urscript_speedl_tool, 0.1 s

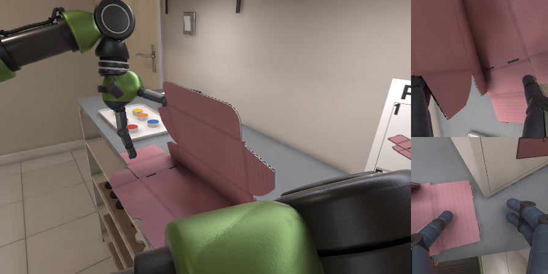R 136 290 179, 46 86 23, 54 -7 -84, 79, tips 0 -49 145, 12 47 147, -12 47 146. L -95 216 477, 63 77 -11, -77 61 -18, 126, tips 0 75 146, 12 -78 145, -12 -74 147. Base. Camera 313, 2 42 91, 100 -5 0

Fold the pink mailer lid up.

speedl(in_tool([0.000, 0.000, 0.000, 0.00, 0.00, 0.00]), a=5) # right
rq_move(87) # right
set_thumb([0.000, 0.000, 0.000]) # right
set_index([0.000, 0.000, 0.000]) # right
set_middle([0.000, 0.000, 0.000]) # right
speedl(in_tool([-0.043, 0.022, -0.034, 0.06, -0.03, 0.04]), a=5) # left
rq_move(1) # left
set_thumb([0.000, 0.000, 0.000]) # left
set_index([0.000, 0.000, 0.000]) # left
set_middle([0.000, 0.000, 0.000]) # left
set_base([0.000, 0.000, 0.00])
